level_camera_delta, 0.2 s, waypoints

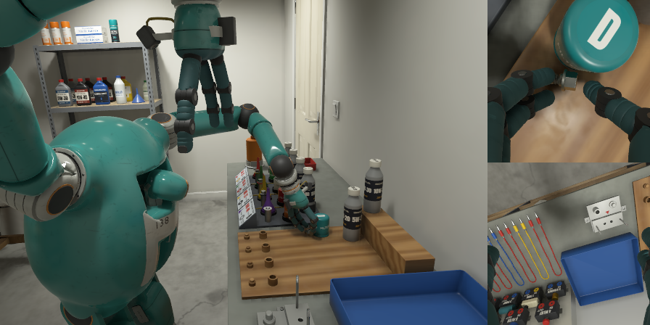R -54 79 431, 0 100 0, 22 0 98, 126, tips 0 -75 146, 12 74 147, -12 74 147. L 189 527 973, 37 93 5, 56 -17 -81, 26, tips 0 22 146, 12 -21 146, -12 -21 146. Base. Camera 572, -1 29 96, 100 4 0

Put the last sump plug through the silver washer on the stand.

R500500500 L502505500500500500499t500500499i500500500m500500500 B500500500
